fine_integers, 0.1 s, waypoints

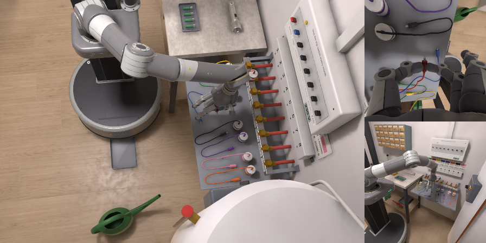R 431 500 102, 12 -16 -98, 6 -98 17, 6, tips 0 -17 159, 30 94 177, 0 12 162, -30 95 177. Base. Camera 955 190 1597, -30 9 -95, 11 99 6
43142,50021,10244,29702,1072,1726,558,0,-1698,15854,3034,9413,17670,0,1191,16154,-3034,9465,17669,0,0,0

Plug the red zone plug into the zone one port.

44191,48997,6264,30697,-2752,704,0,0,391,14347,3034,9405,17677,0,-1918,13757,-3034,9469,17678,4,0,-1
